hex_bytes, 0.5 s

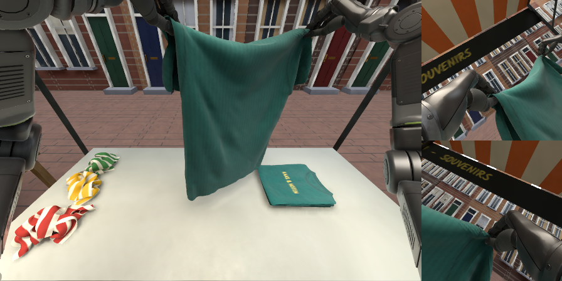R 313 -27 569, -38 45 81, -20 -89 41, 0, tips 15 38 125, 21 50 126, 4 47 126, -12 47 122, -28 49 110. L -76 -29 351, 31 57 76, -22 82 -53, 0, tips 15 -38 125, 22 -51 126, 3 -50 125, -12 -47 122, -28 -49 109. Base. Head 0 35. Camera 1492, 0 58 82, 100 0 0

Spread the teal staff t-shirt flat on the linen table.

5978849C874C84A7E5FEC800800800800800800800800800800800800800800800B967CB8C6800800800FFF800800800800800800800800800800800800800800800800800800800800
